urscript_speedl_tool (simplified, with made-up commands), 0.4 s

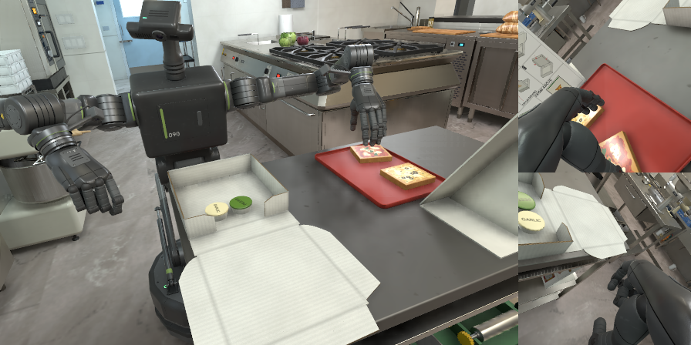R -318 339 520, 3 100 -6, 84 -6 -54, 27, tips 16 18 106, 16 76 107, 6 44 74, -10 40 66, -22 39 60. L 268 341 870, -1 100 0, -9 0 100, 96, tips 15 13 123, 21 -105 124, 3 -106 125, -13 -107 122, -28 -103 103. Base. Camera 1279, -3 46 89, 100 6 0

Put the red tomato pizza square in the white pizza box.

right: speedl(in_tool([0.001, 0.001, 0.000, 0.00, 0.00, 0.00]), a=5)
right: rq_move(182)
right: set_thumb([0.000, 0.000, 0.000])
right: set_index([0.000, 0.000, 0.000])
right: set_middle([0.000, 0.000, 0.000])
right: set_ring([0.000, 0.000, 0.000])
right: set_little([0.000, 0.000, 0.000])
left: speedl(in_tool([-0.079, 0.047, 0.071, 0.00, -0.02, 0.06]), a=5)
left: rq_move(0)
left: set_thumb([0.000, 0.000, 0.000])
left: set_index([0.000, 0.000, 0.000])
left: set_middle([0.000, 0.000, 0.000])
left: set_ring([0.000, 0.000, 0.000])
left: set_little([0.000, 0.000, 0.000])
set_base([0.000, 0.000, 0.000])
